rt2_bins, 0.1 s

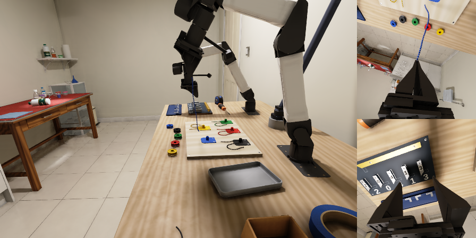R 397 -297 916, -7 5 -100, 2 100 5, 75. L 413 195 1083, 50 -15 -86, -1 98 -17, 2. Camera 386 863 1127, 12 -95 -30, -99 -10 -5

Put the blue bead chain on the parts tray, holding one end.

0 128 128 128 128 128 128 0 127 128 131 128 126 128 255
